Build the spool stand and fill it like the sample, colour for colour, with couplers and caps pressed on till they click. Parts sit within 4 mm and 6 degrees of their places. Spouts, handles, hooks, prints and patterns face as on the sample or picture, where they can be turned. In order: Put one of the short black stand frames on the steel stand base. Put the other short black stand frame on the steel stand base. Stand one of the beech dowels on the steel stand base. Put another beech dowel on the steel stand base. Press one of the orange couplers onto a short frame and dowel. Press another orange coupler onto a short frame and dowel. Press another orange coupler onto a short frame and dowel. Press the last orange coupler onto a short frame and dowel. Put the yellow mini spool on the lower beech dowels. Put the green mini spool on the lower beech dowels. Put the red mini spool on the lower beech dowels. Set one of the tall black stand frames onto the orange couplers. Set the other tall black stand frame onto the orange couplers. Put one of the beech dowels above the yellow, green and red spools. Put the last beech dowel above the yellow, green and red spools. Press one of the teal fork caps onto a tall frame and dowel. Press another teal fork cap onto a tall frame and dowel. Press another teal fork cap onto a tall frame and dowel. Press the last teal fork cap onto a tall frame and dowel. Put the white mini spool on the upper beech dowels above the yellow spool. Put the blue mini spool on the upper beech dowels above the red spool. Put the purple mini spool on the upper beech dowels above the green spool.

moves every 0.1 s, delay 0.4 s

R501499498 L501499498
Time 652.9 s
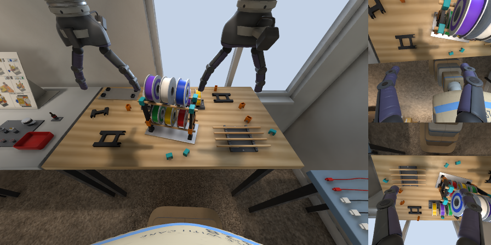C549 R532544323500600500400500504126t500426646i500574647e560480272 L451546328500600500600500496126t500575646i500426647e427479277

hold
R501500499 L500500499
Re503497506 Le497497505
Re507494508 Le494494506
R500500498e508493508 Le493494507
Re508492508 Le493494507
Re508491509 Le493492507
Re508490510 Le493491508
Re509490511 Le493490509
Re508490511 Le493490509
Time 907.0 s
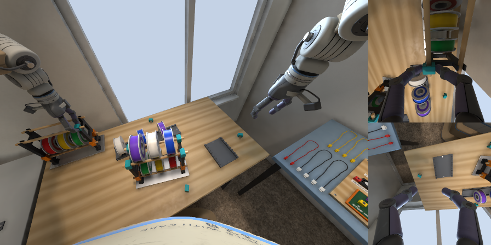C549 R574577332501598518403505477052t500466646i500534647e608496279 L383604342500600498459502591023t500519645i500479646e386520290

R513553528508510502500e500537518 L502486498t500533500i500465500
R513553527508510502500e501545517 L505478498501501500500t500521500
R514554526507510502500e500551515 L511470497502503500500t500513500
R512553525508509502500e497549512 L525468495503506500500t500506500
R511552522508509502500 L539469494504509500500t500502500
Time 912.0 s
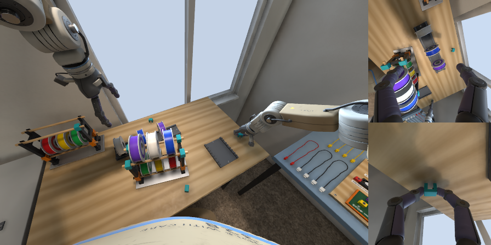C549 R588648362506591540401500515019t500483644i500519646e606550295 L439573336501599517492483598115t500566646i500435646e400495285

R525441493500489499500
R527442492500489500500e522467480
R529442493500489500500e518467479
R530443493500489499500
R529450493499490499500
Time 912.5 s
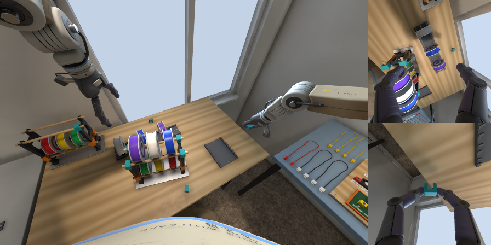C549 R594626361502591540400501503019t500483644i500519646e615538291 L439573336501599517492483598115t500566646i500435646e400495285

R526460495499492500500
R520472497500493500500
R515483499500495499500
R509491499
R503495499500499500500
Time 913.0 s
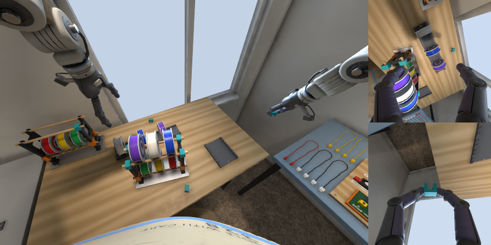C549 R611595357494591540402501482019t500483644i500519646e626520276 L439573336501599517492483598115t500566646i500435646e400495286

hold
hold
hold
hold
R498498499
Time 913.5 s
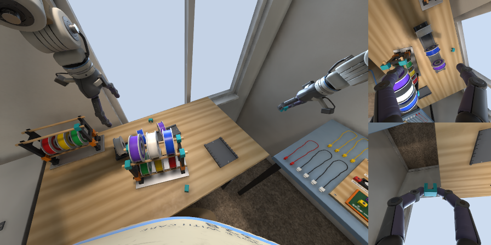C549 R615591357492591540403501477019t500483644i500519646e627519275 L439573336501599517492483598115t500566646i500435646e400495286

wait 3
B500501503
B500502510
B499504521
B499507533
R497498498 L497499498 B498509543
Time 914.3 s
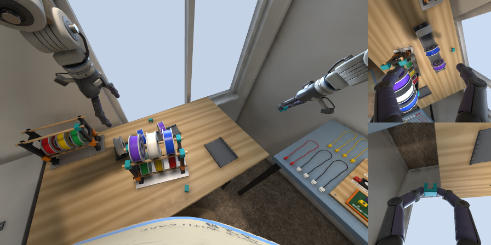C549 R615591357492591540403501477019t500483644i500519646e627519275 L439573336501599517492483598115t500566646i500435646e400495286

B498510552
B498512559
B497514566
B497514571
B497515575
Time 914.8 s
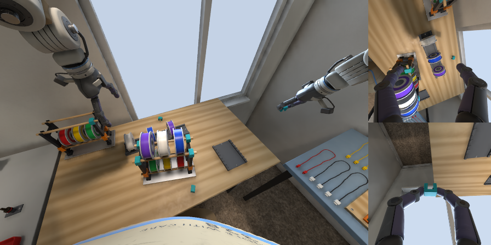C549 R615591357492591540403501477019t500483644i500519646e626519275 L438573336501599517492483598115t500566646i500435646e399495285

B496516579
B496515577
B497515575
B497514570
B497514567
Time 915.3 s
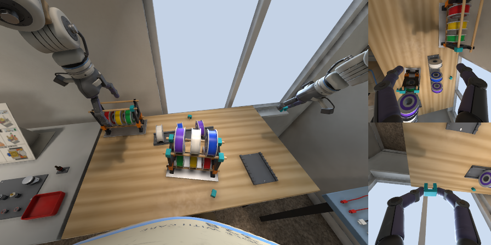C549 R615591357492591540403501477019t500483644i500519646e624519278 L439573336501599517492483598115t500566646i500435646e397495282

B497512560
B498510550
B499508540
B499507531
B499504519
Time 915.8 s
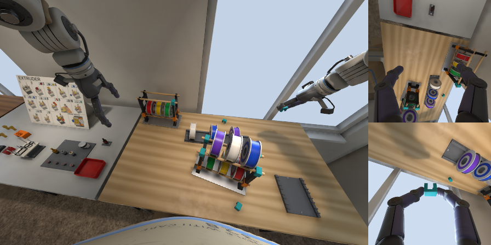C549 R615591357492592539403501477019t500483644i500519646e627519275 L439573336501599517492483598115t500566646i500435646e400495285

B500501509
B501501507
B502503514
B503504526
B504506537
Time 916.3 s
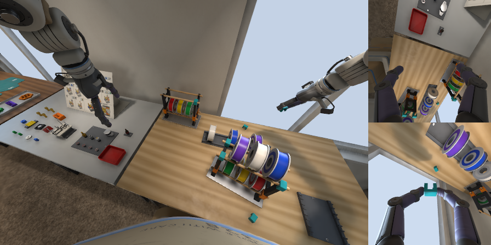C549 R615591357492592539403502477019t500483644i500519646e627519275 L439573336501599517492483598115t500566646i500435646e400495285

B505508547
B507510556
B507511562
B508512570
Rt500532482i500452466 B508513575
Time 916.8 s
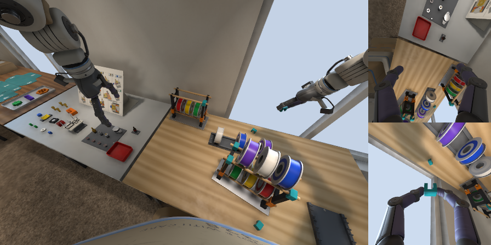C549 R615591357492591540403501477019t500483644i500519646e626519275 L438573336501599517492483598115t500566646i500435646e399495286

B509514577
B509514578
B509514578
B508513574
B507512568
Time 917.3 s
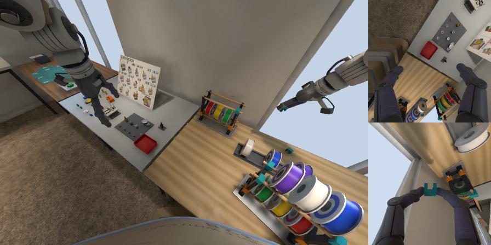C549 R615591357492591540403501477019t500483645i500519646e627519275 L439573336501599517492483598115t500566646i500435646e399495285

B507511562
B506509553
B505508547
B504506536
B503504525
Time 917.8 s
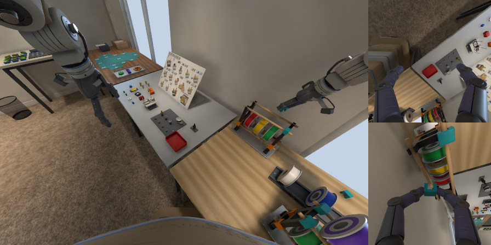C549 R615591357492592539403501477019t500483645i500519646e627519275 L439573336501599517492483598115t500566646i500435646e400495285

B502502512
hold
hold
hold
hold
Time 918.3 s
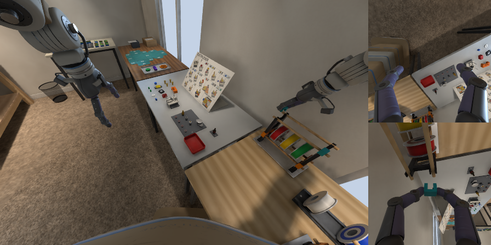C549 R615591357492592539403502477019t500483645i500519646e627519275 L439573336501599517492483598115t500566646i500435646e400495285

hold
R504498500500499500500
R511499500500497500500
R521500501500494500500
R529502503500491500500
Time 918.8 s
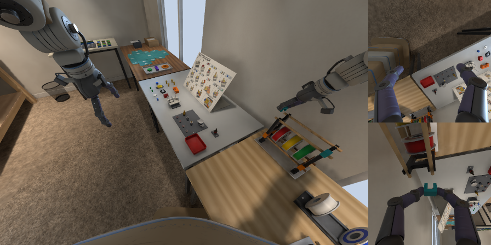C549 R615591357492591540403501477019t500483645i500519646e627519275 L439573336501599517492483598115t500566646i500435646e400495286

R528506504500490501500
R524510502500490501500
R514511501501493500500
R504509499
R499505498
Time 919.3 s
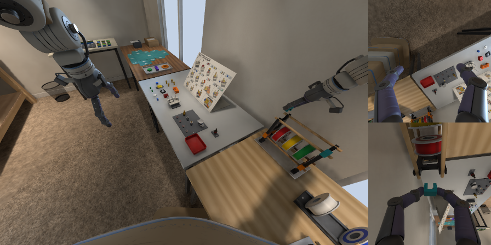C549 R626592359487592538406500467019t500483645i500519646e625521278 L439573336501599517492483598115t500566646i500435646e400495286

hold
hold
R499498498
R499499498500500500500
R500501499500499501500
